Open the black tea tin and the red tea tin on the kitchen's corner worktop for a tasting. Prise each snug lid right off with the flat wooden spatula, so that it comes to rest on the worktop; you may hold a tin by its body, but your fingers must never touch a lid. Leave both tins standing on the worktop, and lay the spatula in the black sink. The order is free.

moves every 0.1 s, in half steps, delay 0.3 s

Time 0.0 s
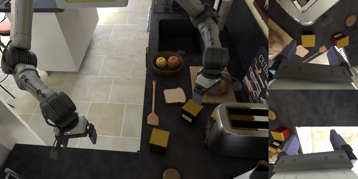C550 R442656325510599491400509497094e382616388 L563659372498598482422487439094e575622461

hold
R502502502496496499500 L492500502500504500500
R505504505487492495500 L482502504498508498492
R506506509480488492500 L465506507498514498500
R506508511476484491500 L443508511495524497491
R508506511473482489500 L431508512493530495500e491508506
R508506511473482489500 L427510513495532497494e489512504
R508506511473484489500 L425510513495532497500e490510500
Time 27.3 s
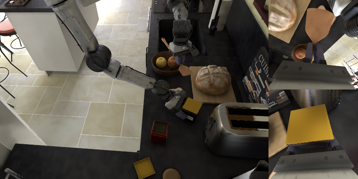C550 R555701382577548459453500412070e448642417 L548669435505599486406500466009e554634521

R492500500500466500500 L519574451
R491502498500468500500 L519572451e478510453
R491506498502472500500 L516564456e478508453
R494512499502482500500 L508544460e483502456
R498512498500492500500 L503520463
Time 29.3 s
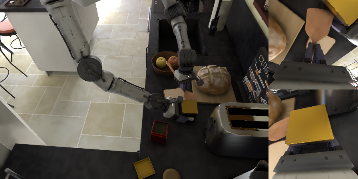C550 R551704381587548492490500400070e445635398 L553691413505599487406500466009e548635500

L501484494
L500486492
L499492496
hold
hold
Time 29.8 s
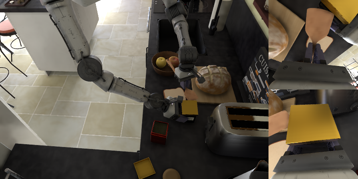C550 R551704381587548492490500400070e445635398 L553686412505599486406500466009e549634499

L500500500
R500500500500500500524
hold
hold
hold
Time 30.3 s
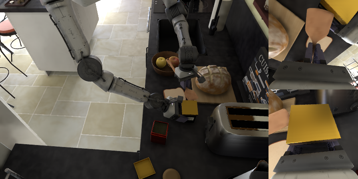C550 R551704381587548492490500400070e445635398 L553686411505599486406500466009e549634499

hold
hold
hold
hold
R498500500
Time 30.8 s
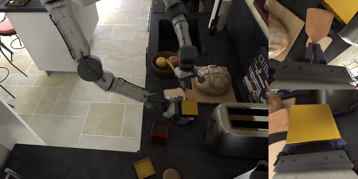C550 R551704381587548492490500400094e445635398 L553686411505599486406500466009e549634499

R488498500
R472496502 L500500498
R448490504 L498502490
R432478507 L496502482
R436450505500500502500 L495502476
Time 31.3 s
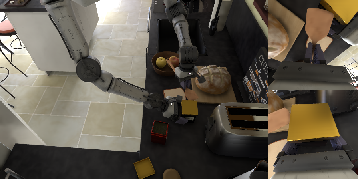C550 R549703382587548492490500400094e441636396 L553686411505599486406500466009e549634499

R450424504501500504500 L496500472
R462414502501500506500e451442418 L500498467
R470420504501500506500e464446434 L498496470
R480442504501498504500 L498494478
R490464502500498502500 L499484486
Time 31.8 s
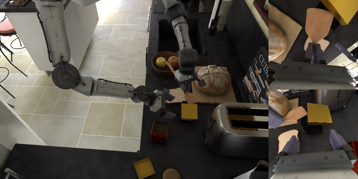C550 R533688383586551491490500401094e421627379 L553686405505599486406500466009e548632492

R498482500 L501464504
L502450522
L505456525e513502524
L503472516
L499486506
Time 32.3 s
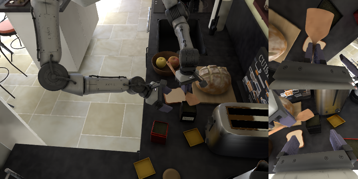C550 R530679383584553492491500400094e418621372 L552679403505599486406500466009e549631492

hold
hold
hold
hold
hold
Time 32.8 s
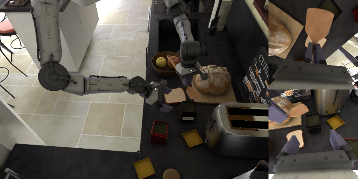C550 R530679384585553492491500400094e418621372 L553675406505599486406500466009e550632494

L500500498
hold
hold
hold
B498502501
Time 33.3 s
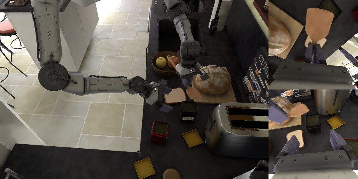C550 R530679383585553492491500400094e418621372 L553675406505599486406500466009e550631494

B491510505
L500500502 B482520511
B474531517
B468539521
B464545523
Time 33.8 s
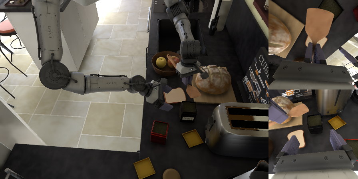C550 R532679390585553493492500400094e420621377 L554675412505599486406500465009e550631501

B464548524
B465547524
B468544523
B474538519
B480530514
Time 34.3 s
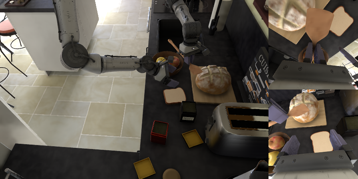C550 R544679429585553501501500400094e434621405 L564675453506599487410500457009e553631540

B488519509
B496507504
hold
hold
hold
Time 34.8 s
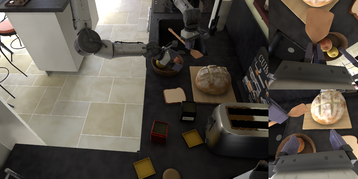C550 R550679451585553505506500400094e441621421 L569675476507599487412500452009e553631562

hold
hold
hold
L496500513500502500500
L493500528500506500500
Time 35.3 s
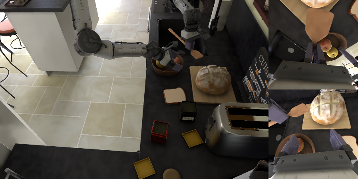C550 R550679449585553505506500400094e441621421 L569675474507599487412500452009e553631561

L486500552498510500500
L480500573498514500500
L475500591498516498500e516498599
L473500597498518498500e524486607
L471502600498518500500
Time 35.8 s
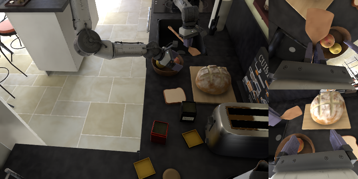C550 R550679449585553505506500400094e441621421 L566675485506599486409500459009e554633573

L471502602496520501500
L471500602496520501500e521458606
L473500601498518500500e522450602
L477508598498516500500
L477520597498516500500
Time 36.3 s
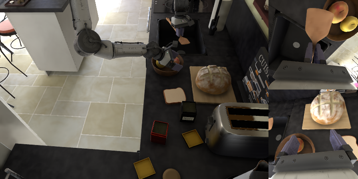C550 R550679449585553505506500400094e441621421 L558675512504598481403500476009e559627603

L488538590498512500500
L500554582500508500500e496460562
L506564568e502466540
L509562555
L507548537
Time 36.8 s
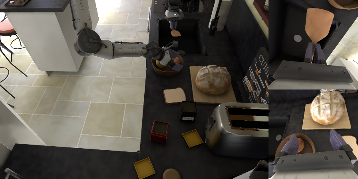C550 R550679449585553505506500400094e441621421 L554683538502598479401500488009e559615626

L503530524e502494508
L502512510e507494503
L502502502e504496501
hold
hold
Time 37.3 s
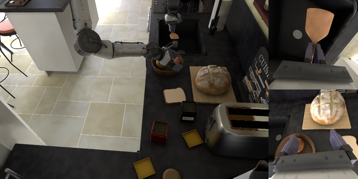C550 R550679449585553505506500400094e441621421 L555694547502598479401500489009e559612630

L500512500
L500530500e504506487
L500556498e507514474
L504578497e509520462
L502596498e512526449
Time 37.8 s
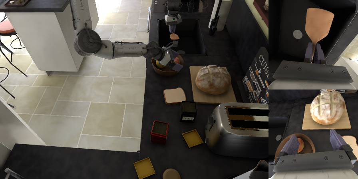C550 R550679449585553505506500400094e441621421 L555697547502598479401500489009e559612628

L502604498e512528438
L502604498e507532433
L500604500e498536431
L498600500e493536426
L500592500e485536427
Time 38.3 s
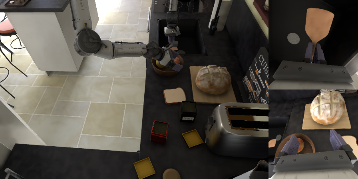C550 R550679449585553505506500400094e441621421 L555723547502598479401500489009e562620613

L502570500500500498500e481532445
L500548502e485522458
L499536504
L502528502
L500524500
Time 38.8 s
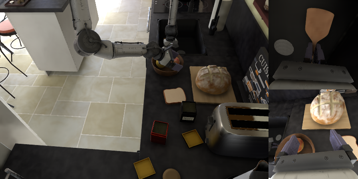C550 R550679449585553505506500400094e441621421 L555746547502598479401500489009e558629596

L500518500
L500510500
hold
hold
hold
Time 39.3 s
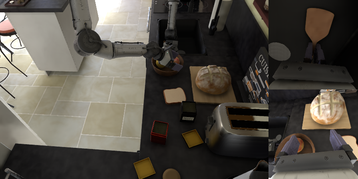C550 R550679449585553505506500400094e441621421 L555751547503598479401500489009e555632591

L500500502500500500523
hold
hold
hold
hold
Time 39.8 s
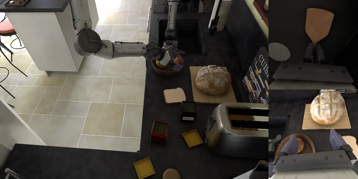C550 R550679449585553505506500400094e441621421 L555752547503598479401500489009e555632591

hold
hold
hold
hold
hold
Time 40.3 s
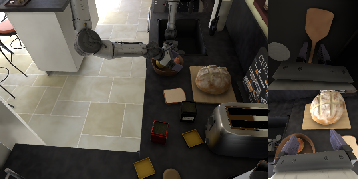C550 R550679449585553505506500400094e441621421 L555751547503598479401500489032e555632591

L500494500
L500484500
L500466500
L500442500
L500424500
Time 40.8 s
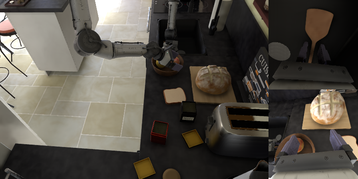C550 R550679449585553505506500400094e441621421 L555750547503598479401500489032e556631592

L502412500
L502406500
L500404500
L493404497
L487404495498500500500
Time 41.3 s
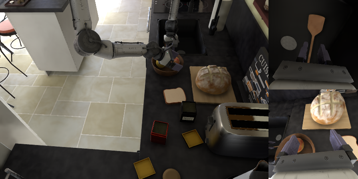C550 R550679449585553505506500400094e441621421 L556729547503598479401501489032e566619606

L478408492494498501500
L469410488492496500500
L462412483490496500500
L460414482490496500500
L460418482490496500500
